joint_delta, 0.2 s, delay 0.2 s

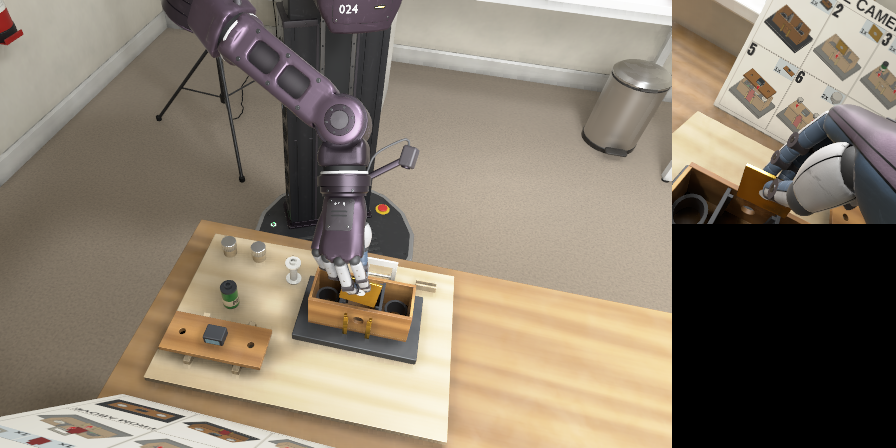R joints 100 30 -118 77 -121 50 -81, 673 -147 136, 17 20 -96, 88 -47 6, 0, tips 13 33 105, 20 45 106, 6 45 105, -8 35 51, -18 34 46. Torso joints 619. Camera 1034 -285 649, -66 18 -73, 23 97 4

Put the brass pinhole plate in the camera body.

R493495501487501495496501t502506498i499497499m500498499r500500500l500500500
